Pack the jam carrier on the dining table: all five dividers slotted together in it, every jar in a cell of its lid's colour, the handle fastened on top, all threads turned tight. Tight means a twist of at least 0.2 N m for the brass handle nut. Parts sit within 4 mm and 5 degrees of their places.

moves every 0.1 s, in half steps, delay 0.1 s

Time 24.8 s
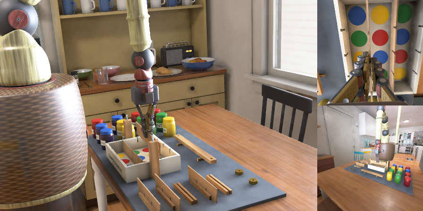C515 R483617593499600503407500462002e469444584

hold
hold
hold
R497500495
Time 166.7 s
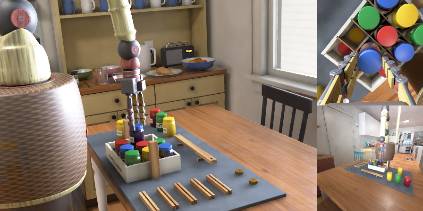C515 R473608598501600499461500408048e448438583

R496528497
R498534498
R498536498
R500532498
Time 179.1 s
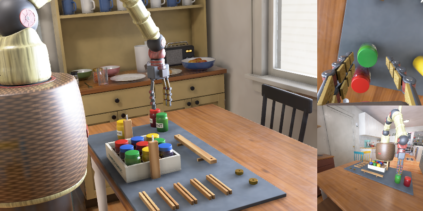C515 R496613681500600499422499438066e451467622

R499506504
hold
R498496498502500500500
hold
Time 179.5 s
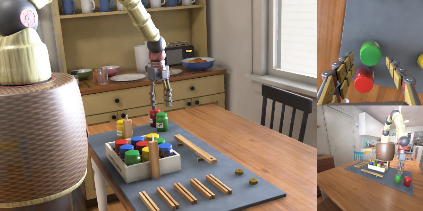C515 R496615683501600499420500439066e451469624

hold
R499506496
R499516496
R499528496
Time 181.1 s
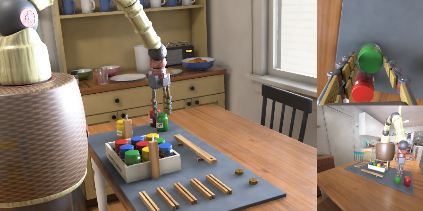C515 R497623682500600500420500439050e452476625

hold
hold
R498484498500500500496
R498470498
R500448498
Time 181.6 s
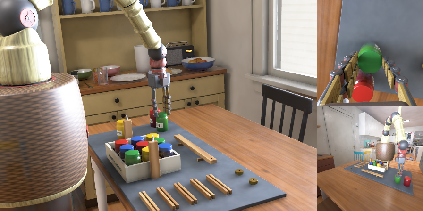C515 R497622682500600500420500439048e452475625

R498432498
R498420498
R496418497
R498424498500500500500
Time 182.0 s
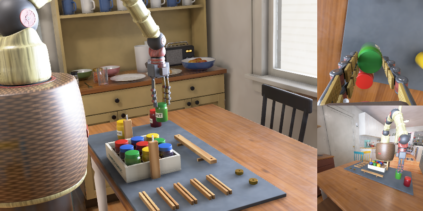C515 R497609682501600500420500439048e451466622

R498430500
R498446498
R498460498
R498480498
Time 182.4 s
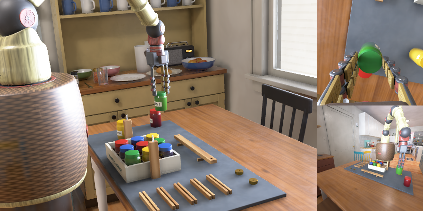C515 R497597682501600500420500439048e448457619

hold
R498496498
hold
hold
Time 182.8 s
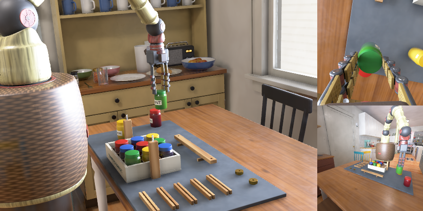C515 R497596683500600500420500439048e448456619

hold
hold
R497492495
hold
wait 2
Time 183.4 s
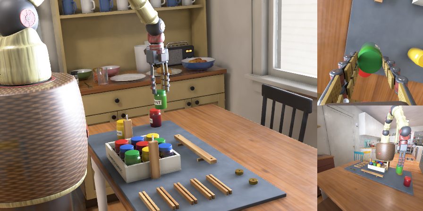C515 R496595682500600500420500439048e448455619

hold
R498476498
R499454496
R495428491
R489422480
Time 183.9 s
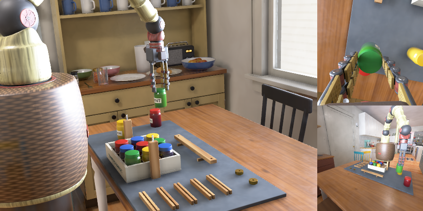C515 R497592682501600500420500439048e447453618

R478440451
R467466423
R457488399
R454492392
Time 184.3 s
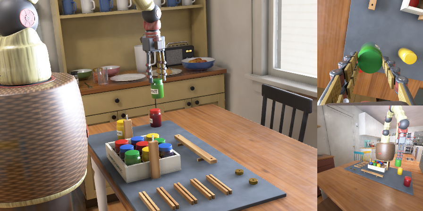C515 R493581674501600500420501439048e443441610

R453496388
R452496390
R450496390
R450496390
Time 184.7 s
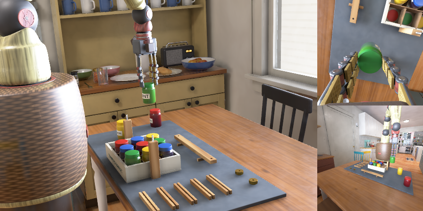C515 R483580651501600501420501440048e438431598

R453496388
R453496388
R454496392
R456502401
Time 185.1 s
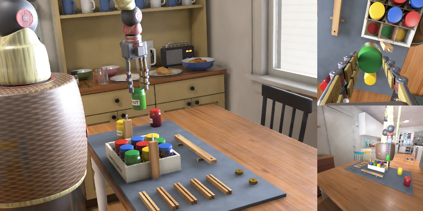C515 R474580629501600501420501439048e432423586

R466526425
R480552452
R490578478
R497588493
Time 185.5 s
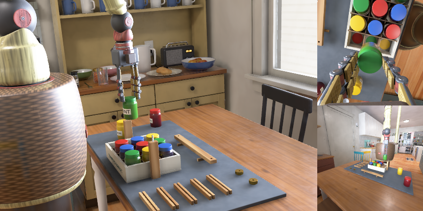C515 R467586613500600500420500439048e432423581

R498578498
R499558496
R497534495
R497520495
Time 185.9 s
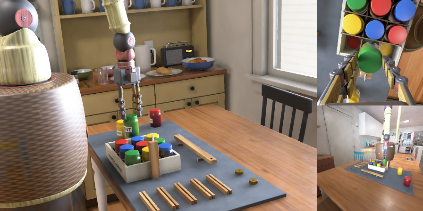C515 R467603612500600499420500439048e440434589

R498506498
hold
hold
hold
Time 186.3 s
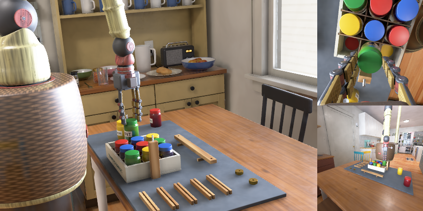C515 R467606612500600500420500439048e442437590

hold
hold
hold
R498496500
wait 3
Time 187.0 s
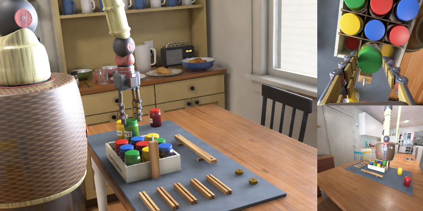C515 R467606612500600500420500439048e442437590

R498500498
R498508500
R498516500
R500520500502500498500
R498528498
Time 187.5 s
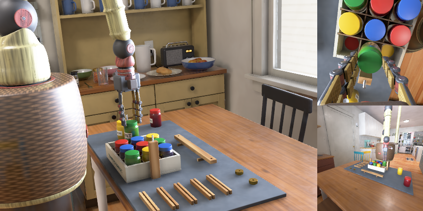C515 R467609613500600500420500439048e443439591

R497534495
R498536498
R498532498
R498522498
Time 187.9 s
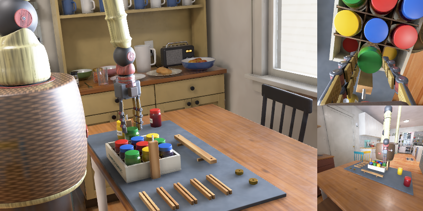C515 R467616613501600500420501439048e446445594

R498514498500500500510
R498506498
hold
hold
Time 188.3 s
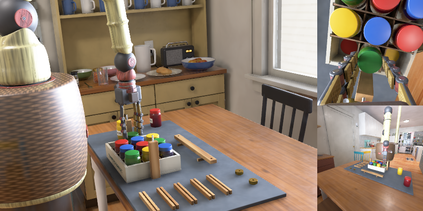C515 R467621613501600500420501439048e448449596

hold
hold
hold
hold
R498478498
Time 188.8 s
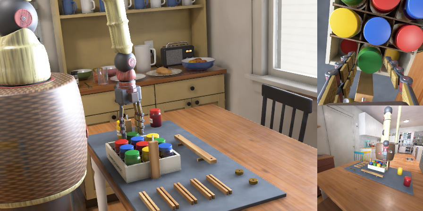C515 R467621613501600500420501439058e448449596

R498458498500498500507
R499428504500494500500
R502410514500488500500
R509404540500484500500
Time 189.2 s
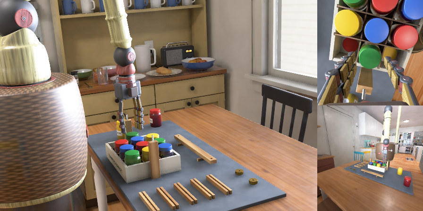C515 R467613613501600500422501438058e445443593

R513418565500482500500
R523444591500484500500
R526470604500484502500
R526488608500486502500
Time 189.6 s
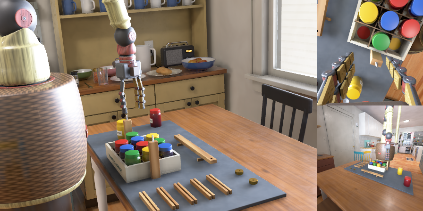C515 R469597625501600501429502429065e438433592

R526492608500486500500
R524494606500488500500
R524494606502488500500
R524496606502486500500
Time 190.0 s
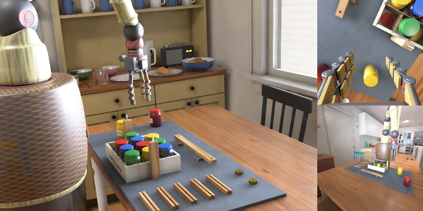C515 R475596648500600499436500423065e439438603

R524496606502486498500
R526496606502488498500
R526496608502488500500
R526502608502486500500
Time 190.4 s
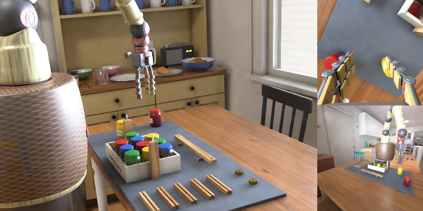C515 R481596671501600499444499417065e440446614

R522514603502484498500
R521536591504484499500
R517556578504484499500
R512566549502486500500
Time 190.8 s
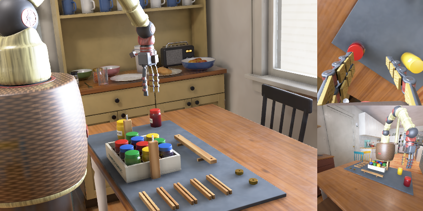C515 R486600693500600499453499412065e443460625

R506562525502488498500
R501546506
R498526498502496498500
R499508496
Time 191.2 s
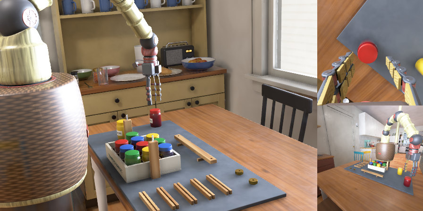C515 R488613700500600499461499408065e445474631

R499502496
hold
hold
R502506500
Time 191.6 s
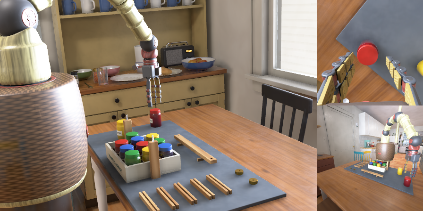C515 R488615700500600500461500408065e445475632

R504516503
R504528503
R504532503502500500500
R500526500
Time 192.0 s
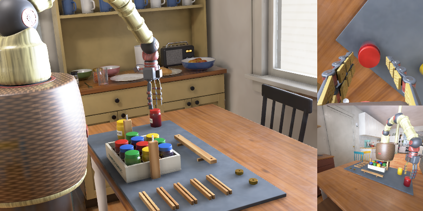C515 R489618701500600500461500408065e446479633

R498516498
R498504498
hold
hold
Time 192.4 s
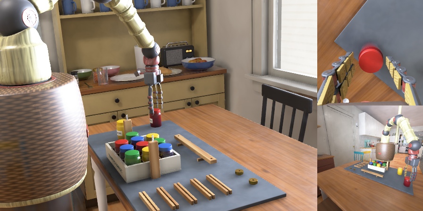C515 R489623702500600500461500408065e447483633

R498496498500500500480
hold
hold
hold
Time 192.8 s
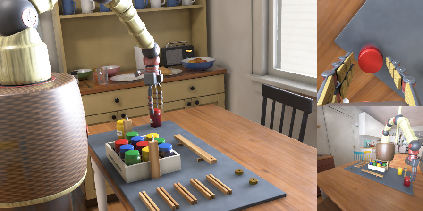C515 R489623702500600500461500408065e447483633

hold
hold
hold
hold
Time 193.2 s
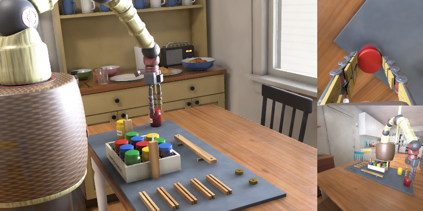C515 R489623701500600500461500408048e447483633

hold
R498496498500500500496
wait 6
R498484498
R498470498
R498448498
